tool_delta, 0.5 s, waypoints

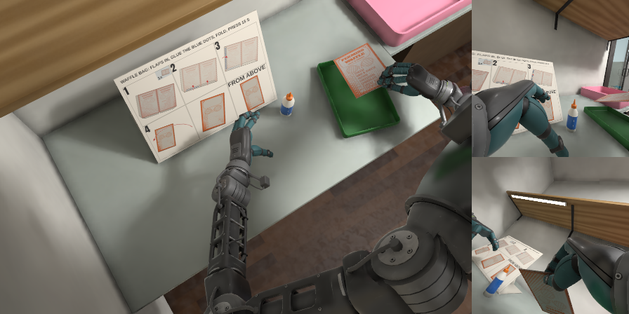R 406 1012 600, -78 53 32, -49 -85 20, 0, tips 15 38 124, 19 50 125, 5 50 124, -13 48 121. L 76 1064 466, 56 64 53, 36 39 -85, 96, tips 15 13 123, 21 -104 125, 4 -106 125, -13 -107 122. Base. Camera 2070, 0 94 35, 100 0 0

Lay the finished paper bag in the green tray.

R503478512500497501501t502521492i500484493m499497498r500499499 L500500500t500500500i500498499m500500500r500500500
